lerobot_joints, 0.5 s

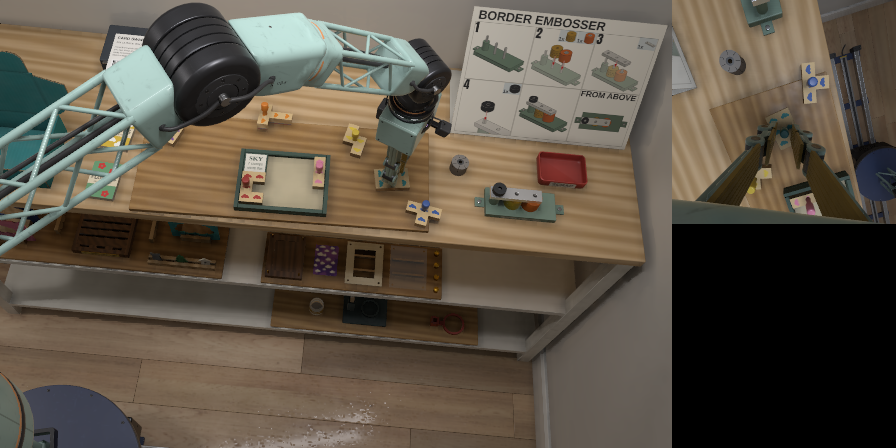R joints 66 69 59 0 52 61, 443 -931 62, 0 1 -100, -80 60 1, 29. Torso joints 284. Base. Camera -320 -619 1375, 44 -11 -89, -14 -99 5
{"j1.pos": 66.1, "j2.pos": 68.8, "j3.pos": 59.2, "j4.pos": 0.0, "j5.pos": 52.4, "j6.pos": 61.1, "grip.pos": 16, "t1.pos": 284.0, "forward.pos": 0.0, "left.pos": 0.0, "turn_left.pos": 0.0}

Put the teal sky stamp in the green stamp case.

{"j1.pos": 66.2, "j2.pos": 68.6, "j3.pos": 60.1, "j4.pos": 0.3, "j5.pos": 51.0, "j6.pos": 60.9, "grip.pos": 5, "t1.pos": 284.1, "forward.pos": 0.1, "left.pos": 0.1, "turn_left.pos": 0.0}
